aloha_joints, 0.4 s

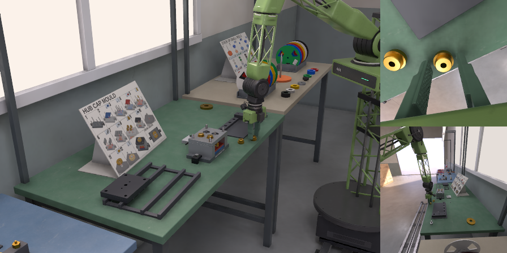R joints -11 58 116 -2 7 75, 753 138 12, 0 -1 -100, -88 -47 0, 37. Torso joints 816. Base. Camera 1560 1771 788, -27 -89 -37, -95 30 -2
[-0.198, 1.007, 2.019, -0.040, 0.119, 1.314, 0.36, 0.816, 0.000, 0.000, 0.000]

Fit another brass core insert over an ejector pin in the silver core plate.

[-0.197, 1.011, 2.017, -0.040, 0.116, 1.315, 0.10, 0.816, 0.000, 0.000, 0.000]
